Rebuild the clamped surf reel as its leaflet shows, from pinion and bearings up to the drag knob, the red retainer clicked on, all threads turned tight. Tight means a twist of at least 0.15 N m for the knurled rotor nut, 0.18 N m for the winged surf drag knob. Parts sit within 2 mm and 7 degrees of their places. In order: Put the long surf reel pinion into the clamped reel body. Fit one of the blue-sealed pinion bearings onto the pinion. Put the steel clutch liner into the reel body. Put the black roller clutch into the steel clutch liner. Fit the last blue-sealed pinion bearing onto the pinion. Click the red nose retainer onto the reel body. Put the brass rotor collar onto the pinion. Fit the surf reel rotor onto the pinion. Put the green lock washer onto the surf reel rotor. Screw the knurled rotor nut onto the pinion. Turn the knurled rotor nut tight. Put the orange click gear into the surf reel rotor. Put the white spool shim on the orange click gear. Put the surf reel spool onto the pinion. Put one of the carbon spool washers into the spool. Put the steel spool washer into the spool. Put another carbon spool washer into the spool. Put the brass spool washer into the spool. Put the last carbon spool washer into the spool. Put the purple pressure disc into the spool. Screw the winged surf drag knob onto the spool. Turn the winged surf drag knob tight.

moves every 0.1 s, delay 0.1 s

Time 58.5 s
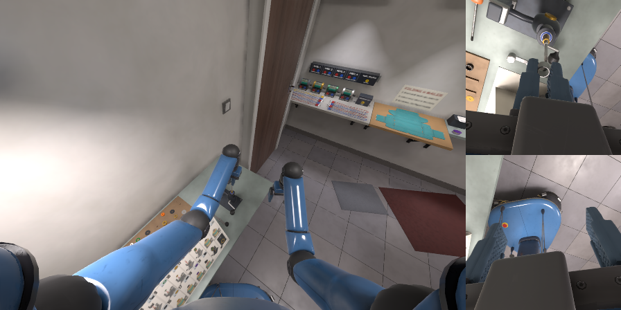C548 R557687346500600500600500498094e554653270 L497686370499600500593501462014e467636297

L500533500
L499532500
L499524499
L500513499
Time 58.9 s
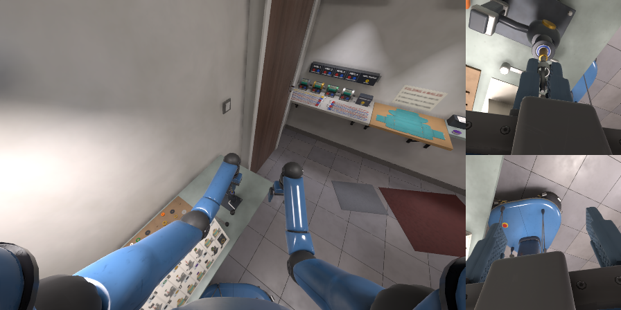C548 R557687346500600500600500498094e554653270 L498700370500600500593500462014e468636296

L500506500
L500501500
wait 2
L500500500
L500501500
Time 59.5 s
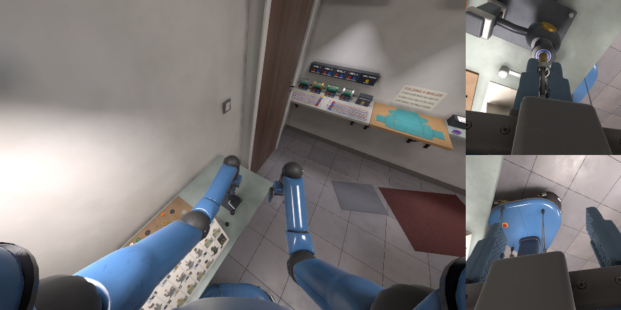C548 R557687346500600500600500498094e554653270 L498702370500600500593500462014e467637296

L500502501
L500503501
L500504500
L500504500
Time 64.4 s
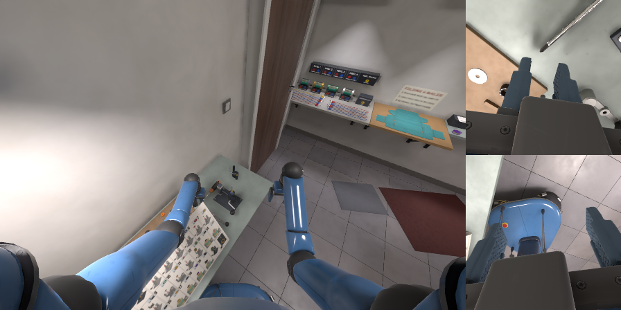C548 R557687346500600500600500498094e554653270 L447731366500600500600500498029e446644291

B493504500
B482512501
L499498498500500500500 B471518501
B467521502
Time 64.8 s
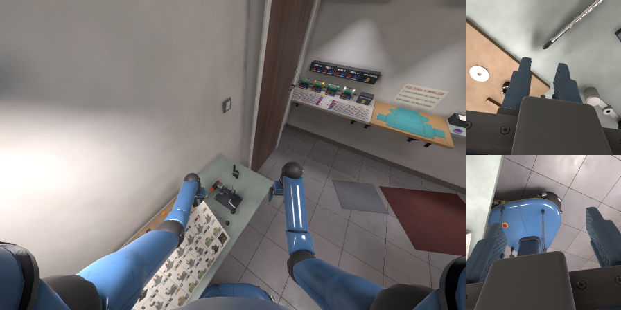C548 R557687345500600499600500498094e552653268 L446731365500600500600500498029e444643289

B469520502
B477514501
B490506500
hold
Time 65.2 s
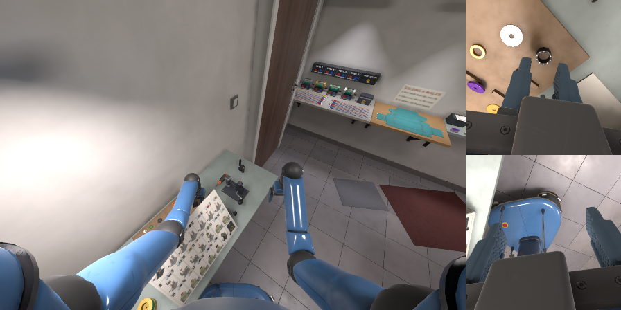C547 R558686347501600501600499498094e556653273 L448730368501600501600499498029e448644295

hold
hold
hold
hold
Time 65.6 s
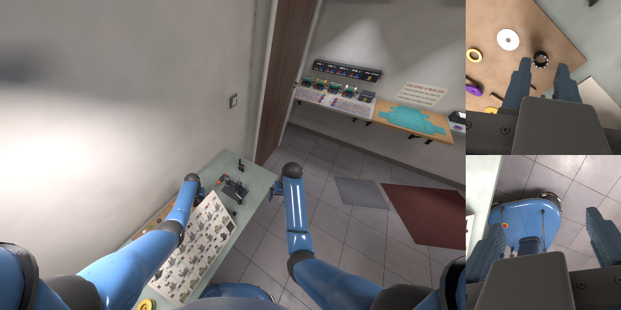C548 R557687345500600499600500498094e552653268 L446731365500600500600500498029e444643289

hold
hold
hold
hold
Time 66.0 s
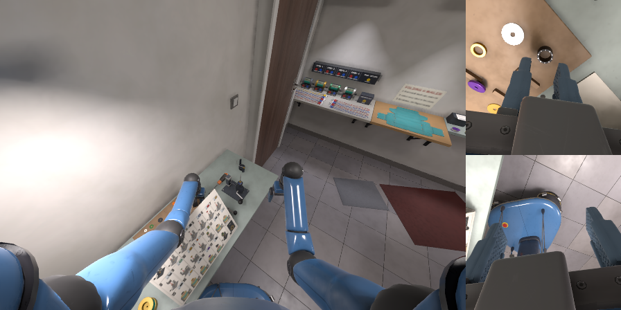C547 R558686347500600500600500498094e555653272 L448731367500600500600500498029e447644293

L501505502 B500500500
L500508501
L499511499
L499514499
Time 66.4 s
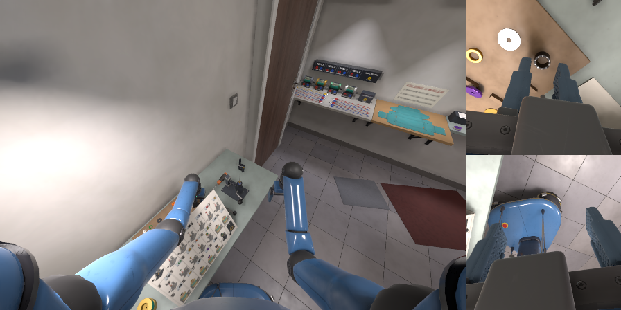C548 R557687346500600500600500498094e553653269 L447733366500600500600500498029e445643292

L500512500
L501507502
L501504501
hold
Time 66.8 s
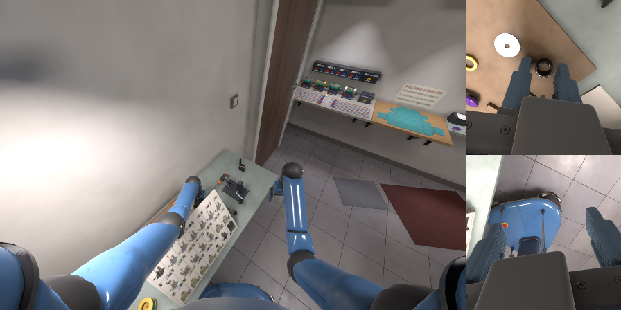C548 R557687346500600500600500498094e554653270 L447738367500600500600500498029e446639298

hold
hold
hold
hold
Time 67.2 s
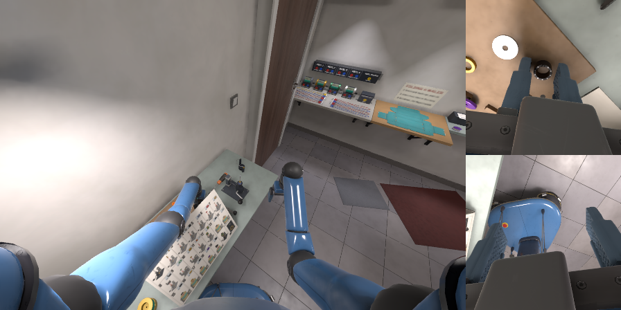C548 R557687346500600500600500498094e554653270 L447738367500600500600500498029e446639298

L500500500500500500483
hold
hold
hold
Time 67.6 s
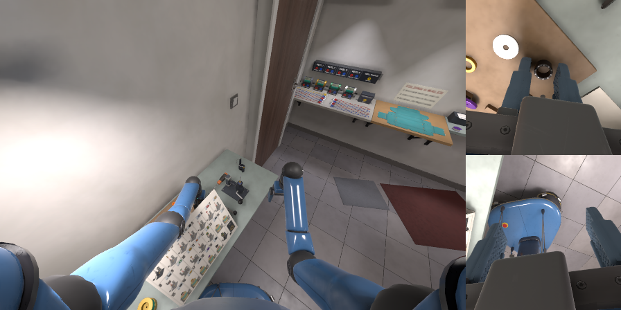C548 R557687346500600500600500498094e554653270 L447738367500600500600500498029e446639297

hold
hold
hold
hold
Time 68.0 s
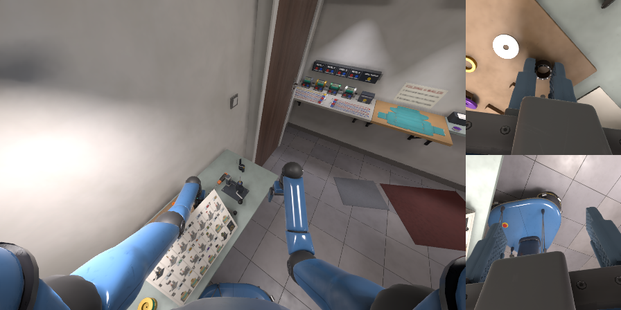C548 R557687346500600500600500498094e554653270 L447738367500600500600500498020e446639297

hold
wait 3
L500494500
L501487501
L502478501
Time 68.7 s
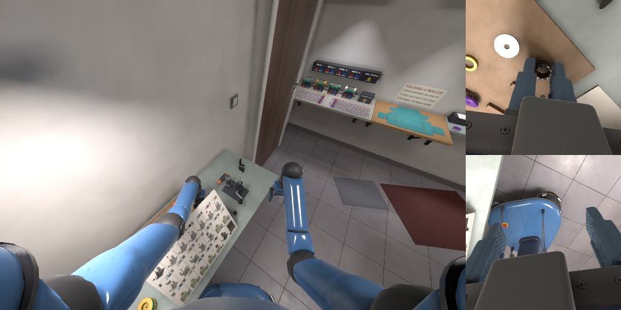C548 R557687346500600500600500498094e554653270 L447736367500600500600500498020e446640296

L503467502500501500500
L506456507500502500500
L509448513499502500500
L512445517499503500500
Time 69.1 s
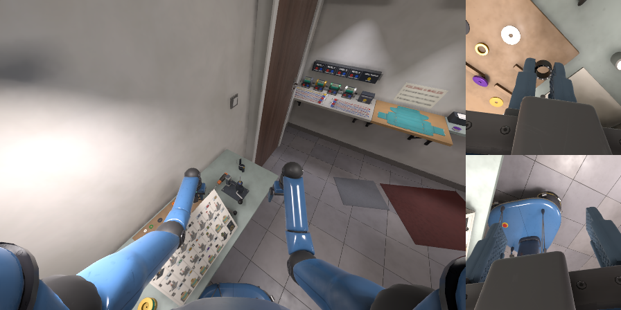C548 R557687346500600500600500498094e554653270 L449720369500600501600500496020e446644291

L514447518500503500500
L513456516500502500500
L510465513
L506475509499501500500
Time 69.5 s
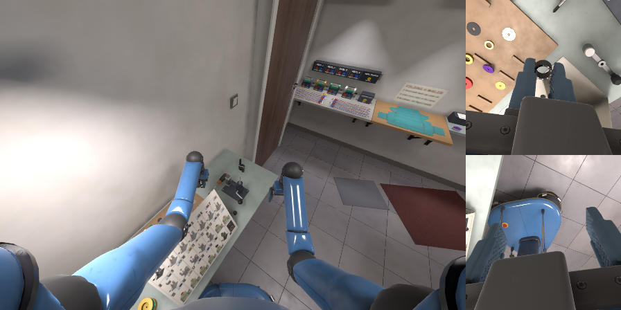C548 R557687346500600500600500498094e554653270 L455699377500600500600500492020e448641296

L503485505
L501494502
hold
hold
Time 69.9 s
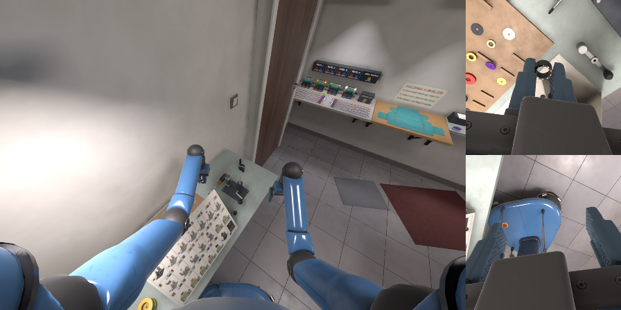C548 R557687346500600500600500498094e554653270 L456693379500600499600500491020e449638299

B501496500
B505486500
B509472500
B514460499
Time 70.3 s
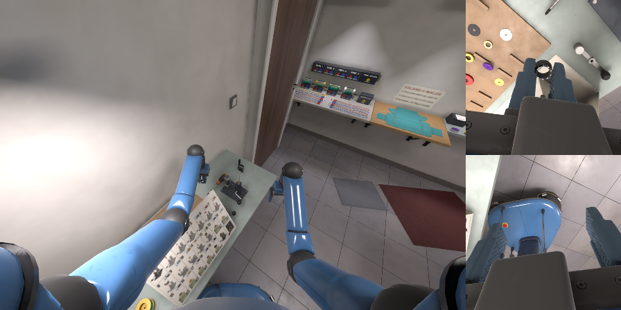C547 R559686347501600500600499498094e555653271 L457693379501600500600499491020e451638300

B516451499
B518447499
B517448499
B515456500
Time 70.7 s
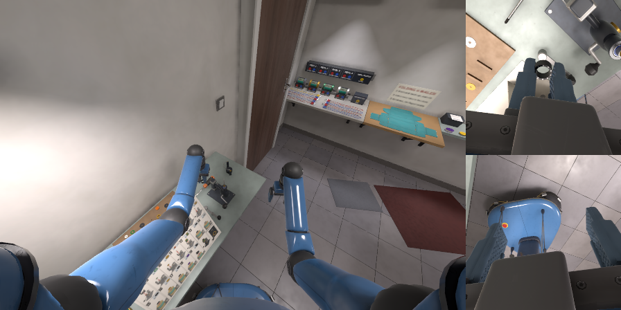C548 R557687346500600500600500498094e550653269 L455693379500600500600500491020e445638298

B511467500
L494499498501500499500 B507480500
hold
hold
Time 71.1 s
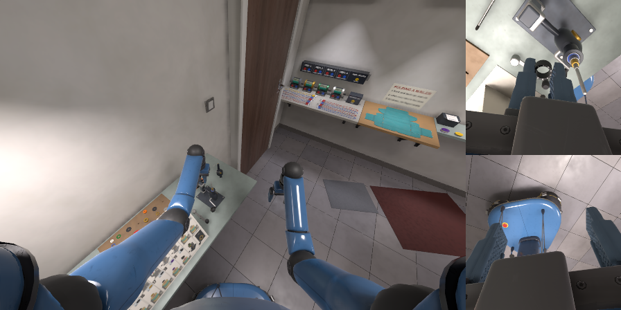C548 R557687346499600500600501498094e552653270 L455693379499600500600501491020e447638299

hold
hold
hold
hold
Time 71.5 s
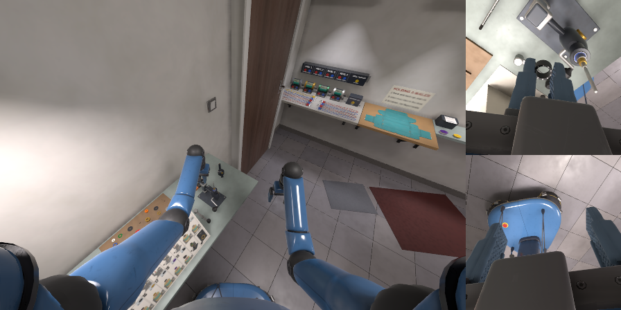C548 R558686346500600500600500498094e556653271 L457693379501600500600499491020e451638299

L505495500500501500500 B500500500
L506490498500502500500
L509482496500505500500
L514476495500508500500
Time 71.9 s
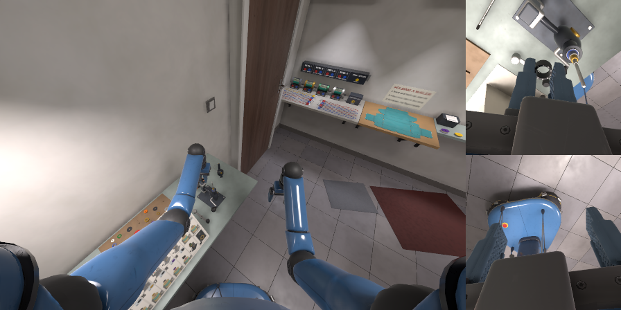C548 R557687346500600500600500498094e553653270 L458690378500600500599500489020e449638298

L520480494500506500500
L524488494500503500500
L523499495
L518510496
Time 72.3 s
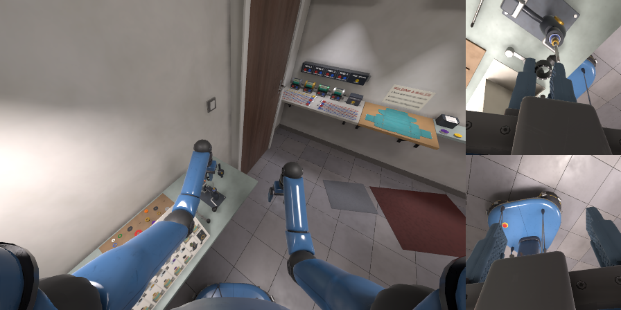C548 R557687346500600500600500498094e554653270 L467683376500600501598500481020e454638298

L509523497
L501531499
L498532500
L499529500
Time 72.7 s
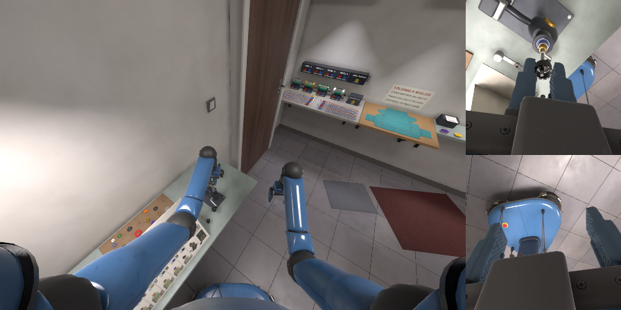C548 R557687346500600500600500498094e554653270 L471694375500600500598500481020e455639297

L500521500
L501512500
L501505500
hold
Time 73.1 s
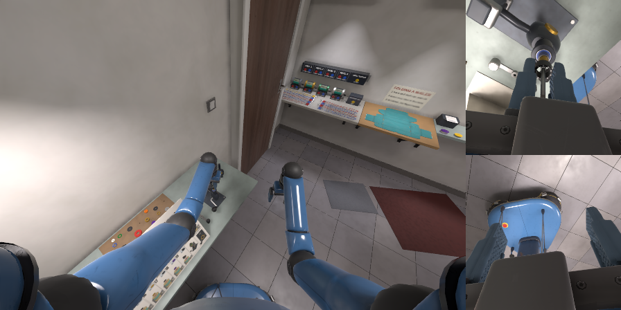C548 R557687346500600500600500498094e554653270 L470702375500600500598500481020e455639296

hold
hold
hold
L500500500
L500501500
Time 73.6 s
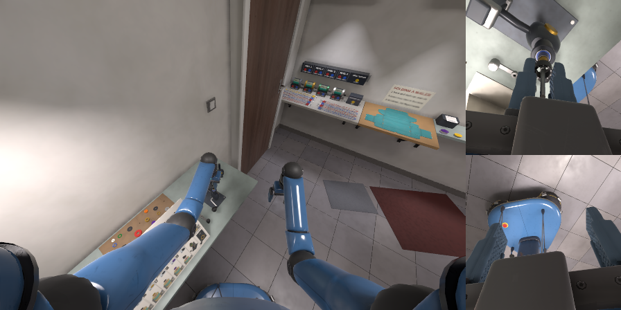C548 R557687346500600500600500498094e554653270 L471702375500600501598500481020e455639296

L499502499
L499504499
L500505500
L500505500
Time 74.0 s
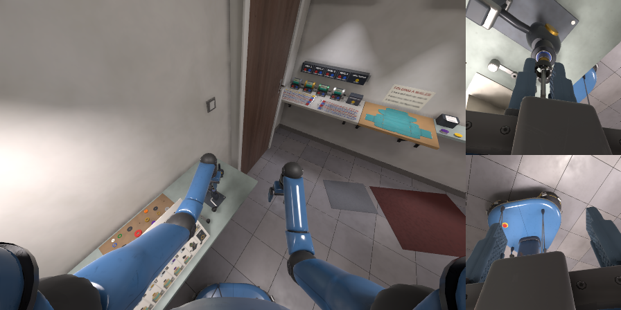C548 R557687346500600500600500498094e554653270 L470704375500600501598500481020e455640296

L500505500
L500505500
L500504500
L500504499
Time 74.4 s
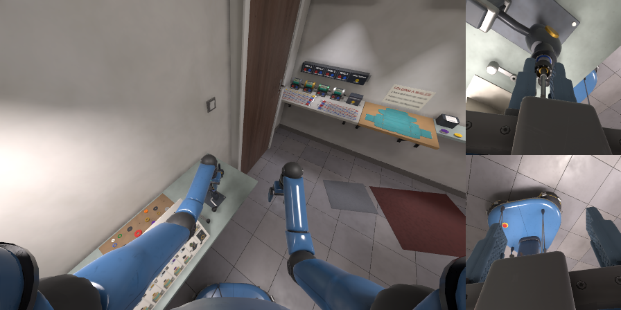C548 R557687346500600500600500498094e554653270 L470706375500600501598500481020e455639297

L500505499
L500505500
L500504500
hold
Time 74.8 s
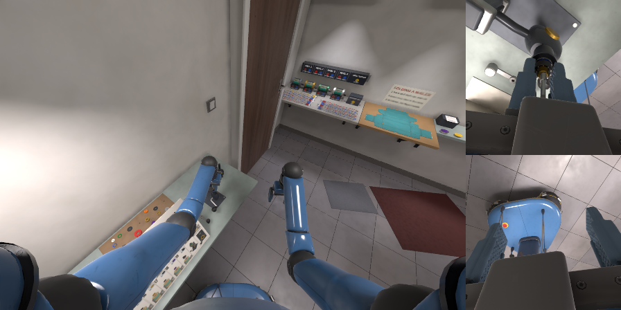C548 R557687346500600500600500498094e554653270 L470708375500600501598500481020e455639297

hold
hold
L500499500500500500510
L500499500500500500508
hold
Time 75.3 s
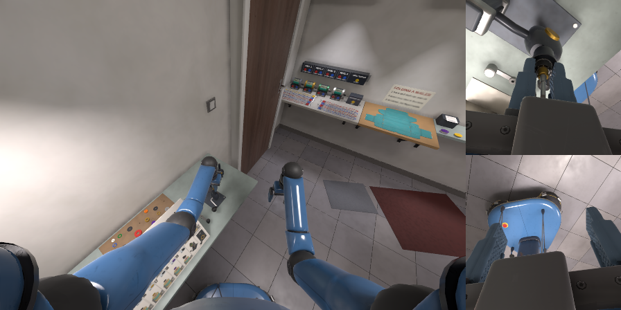C548 R557687346500600500600500498094e554653270 L470709375500600501598500481020e455639297

hold
hold
hold
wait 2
L500496500
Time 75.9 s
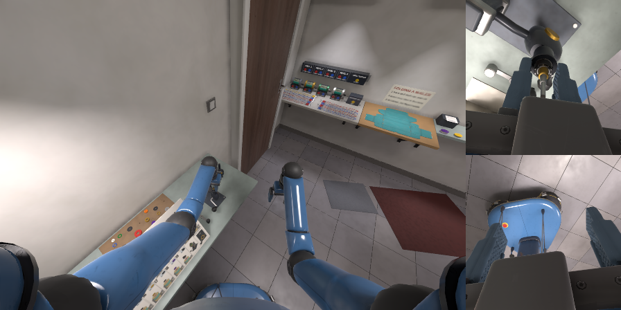C548 R557687346500600500600500498094e554653270 L470709375500600501598500481028e455639297

L500493500
hold
hold
hold
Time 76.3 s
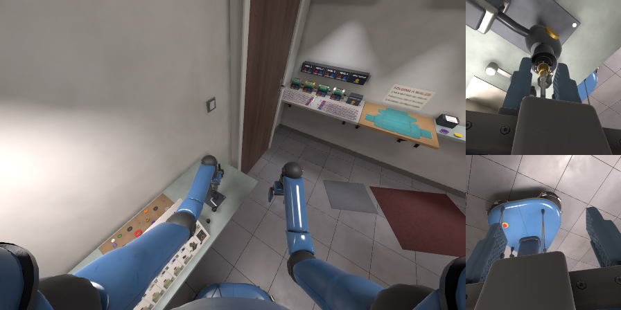C548 R557687346500600500600500498094e554653270 L470707375500600501598500481028e455639297

L500499500500500500486
hold
hold
hold
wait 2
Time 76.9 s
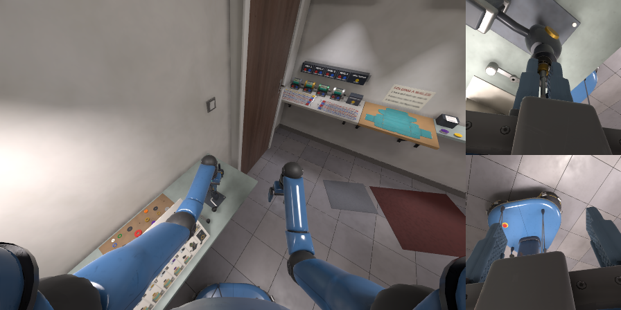C548 R557687346500600500600500498094e554653270 L470707375500600500598500481014e455639297

hold
L500500500
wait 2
L500502500
L500504500
L500506499
L500507498
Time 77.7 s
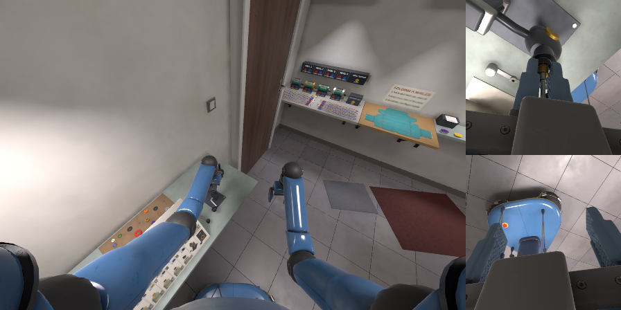C548 R557687346500600500600500498094e554653270 L470708375500600501598500481014e455639297

L499510497
L499512497
L499515497
L499517497
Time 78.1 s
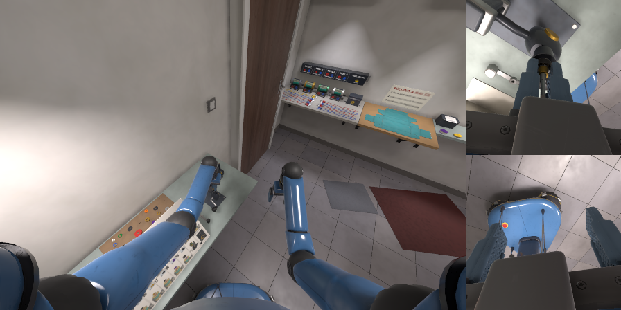C547 R557687347500600500600500498094e554653271 L470708376500600502598500481014e455639298

L499519496
L499519496
L499518496
L499517496
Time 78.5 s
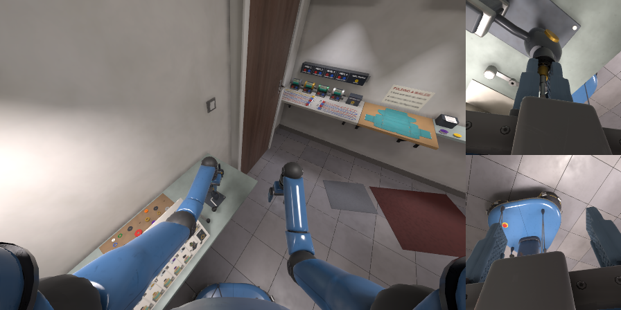C547 R557687347500600500600500498094e554653271 L470709377500600502598500481014e455639299

hold
hold
hold
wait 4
L499507498498500500515
